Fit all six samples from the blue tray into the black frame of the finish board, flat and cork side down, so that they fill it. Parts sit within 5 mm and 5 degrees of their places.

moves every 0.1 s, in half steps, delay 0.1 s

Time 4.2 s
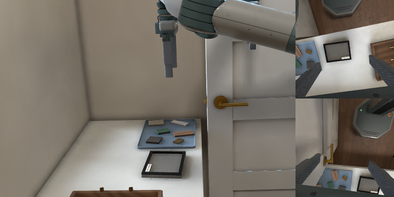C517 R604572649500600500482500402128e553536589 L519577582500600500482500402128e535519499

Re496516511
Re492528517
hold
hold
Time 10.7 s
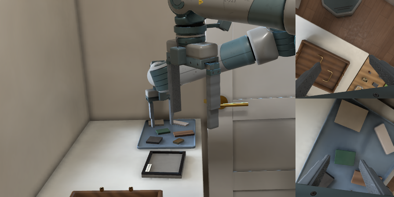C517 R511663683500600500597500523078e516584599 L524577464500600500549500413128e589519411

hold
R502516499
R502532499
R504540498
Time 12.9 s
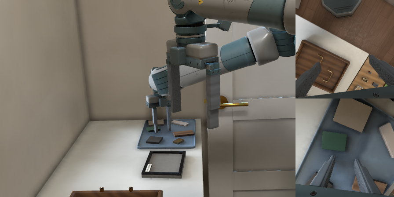C517 R512671682500600500597500524051e517588600 L524577464500600500549500413128e589519411

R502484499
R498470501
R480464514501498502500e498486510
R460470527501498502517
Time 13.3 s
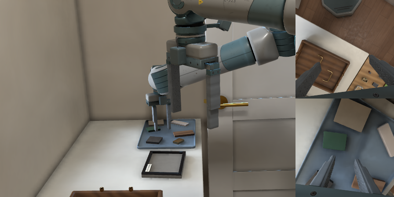C517 R511668683500600500597500524051e517587599 L523577464500600500549500413128e589519411

R446476536
R449480537500498500500
R463486525
hold
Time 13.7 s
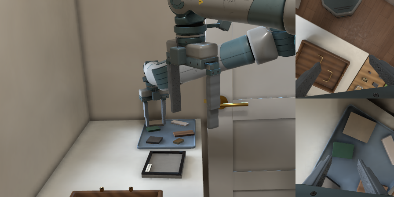C517 R503664688500600500597500525068e518584605 L523577464500600500549500413128e589519411

hold
hold
hold
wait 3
R500516500
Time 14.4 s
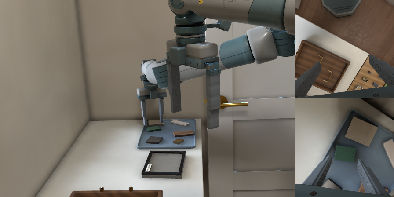C517 R501663689500600500597500525068e518583607 L524577464500600500549500413128e589519411

R500532500
R501540502
R503536501
R503526501
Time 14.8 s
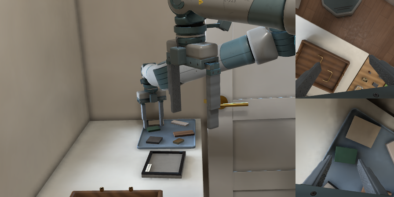C517 R501669689500600500597500525068e519586608 L523577464500600500549500413128e589519411

R502516499
hold
hold
hold
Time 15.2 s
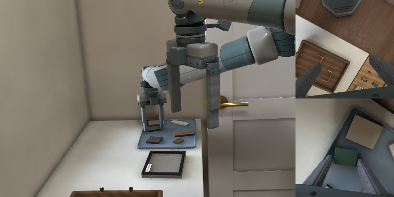C517 R501670689500600500597500525068e520587608 L524577464500600500549500413128e589519411

R502500499500500500483
hold
hold
hold
hold
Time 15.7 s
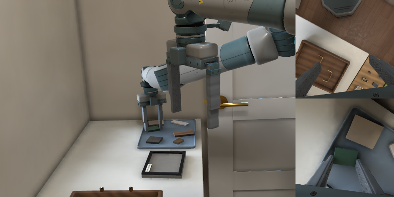C517 R501671689500600500597500525059e520587608 L524577464500600500549500413128e589519411

hold
R504484500
R503470497500498500500
R504456480500490500500
R504450461500482500500
R505454434500472500500
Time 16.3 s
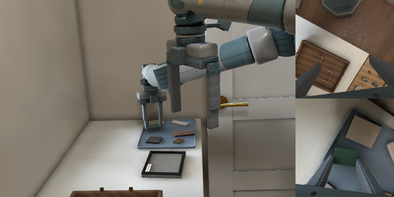C517 R501666688500600500596500528059e518584605 L524577464500600500549500413128e589519411

R503460411500466500500
R505474390500464500500e476502384
R505484377500464500500e481510372
R508494369499462498500
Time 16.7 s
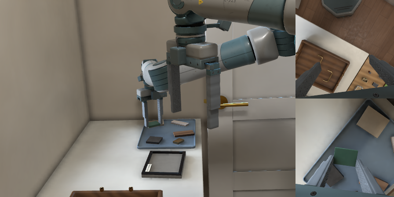C517 R501660673499600501589500545059e513584587 L524577464500600500549500413128e589519411

R508498367499462498500
R508498367499462498500
R508500367499464498500
R508500367497464499500
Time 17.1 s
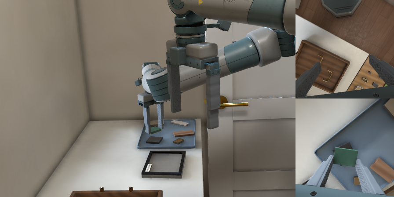C517 R502659652499600501577500564059e513585565 L523577464500600500549500413128e589520411

R509500364497464499500
R507500365500462500500
R507500365500462500500
R508500367500462500500
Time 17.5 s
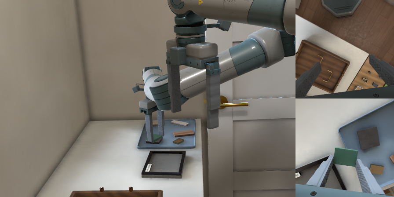C517 R503659632500600500564500577059e516585549 L524577464500600500549500413128e589519411

R508500367499464498500
R508504367499464498500
R508508369499464498500
R508514378498462501500
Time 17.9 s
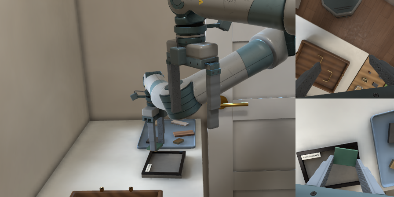C517 R504659610500600501546500589059e523585528 L524577464500600500549500413128e589519411

R506518392498462501500
R505522414498466501500
R504524437500472500500
R502518462500482500500
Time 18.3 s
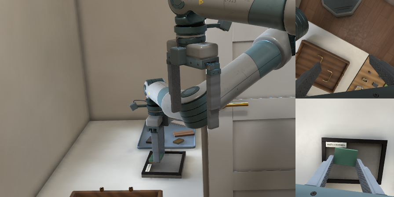C517 R504662590500600500525500597059e535587510 L524577464500600500549500413128e589519411

hold
R501504493
hold
hold
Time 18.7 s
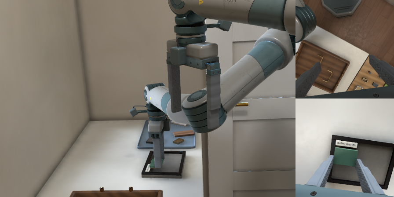C517 R504664587500600500519500598059e536588508 L524577464500600500549500413128e589519411

hold
hold
R501502502
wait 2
R503506501
R503510503
R503516503
R501518502
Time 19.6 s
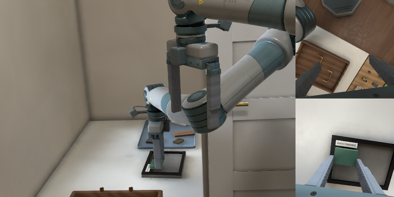C517 R504665587500600500519500598059e536588509 L524577464500600500549500413128e589519411

R501520502
R500518500
R499514498
R498508496
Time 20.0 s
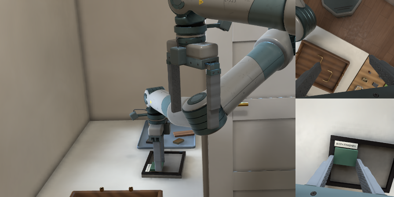C517 R504668587500600500519500598059e537590509 L524577464500600500549500413128e589519411

R498504496
hold
hold
hold
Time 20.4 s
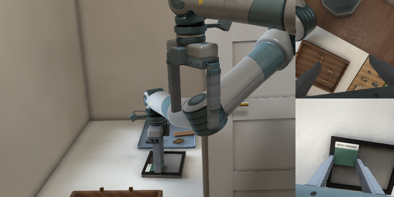C517 R504668586500600500519500598059e537590509 L524577464500600500549500413128e589519411

R503500501500500500510
R503500501500500500509
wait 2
R500498500
R500486500
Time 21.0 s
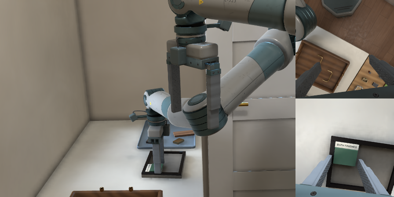C517 R504668587500600500519500598069e537590509 L524577464500600500549500413128e589519411

R502472504500498500500
R506462519500490500500
R512462541500482500500
R518468569500476500500
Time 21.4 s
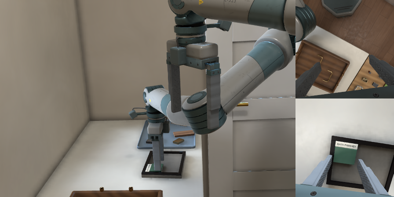C517 R504665587500600500518500598068e536589509 L524577464500600500549500413128e589519411

R524474592500472500535
R530482614500468500500
R534490627500468500500
R536496637500468500500
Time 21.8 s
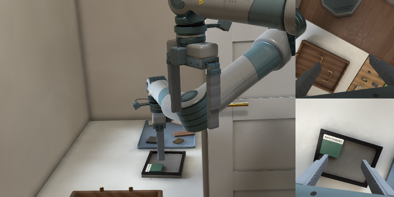C517 R508660603500600500500500600103e528592523 L524577464500600500549500413128e589519411

R537500639500468500500
R535500640500468500500
R537500639500468500500
R537500639500468500500
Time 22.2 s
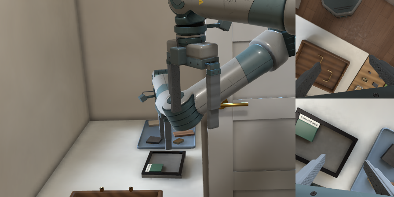C517 R513659623500600500484500599103e523597539 L524577464500600500549500413128e589519411

R535500640501468502500e475506634
R535500640501468502500e475488634
R535500640501468502500e482488635
R537500639500468500500e499500637
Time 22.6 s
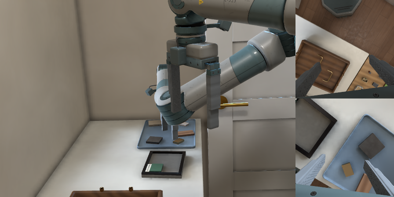C517 R518659646500600500466500594103e519600562 L524577464500600500549500413128e589520411

R537500639502466499500
R537500639503466501500
R537500639503468501500
R536502637501468502500
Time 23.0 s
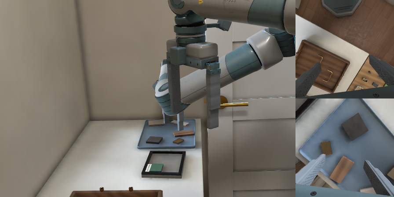C517 R524659669500600500448501586103e520600585 L524577464500600500549500413128e589519411

R535504636501468502500
R534510627501468502500
R530514614501468502500
R524516590503470501500
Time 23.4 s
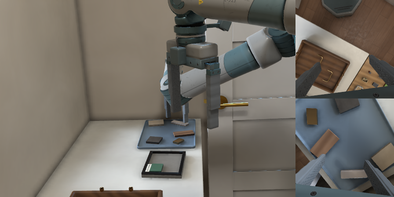C517 R529660692500600499433501575103e526601608 L524577464500600500549500413128e589519411

R517518567503476501500
R511514539503484501500
hold
R505502506
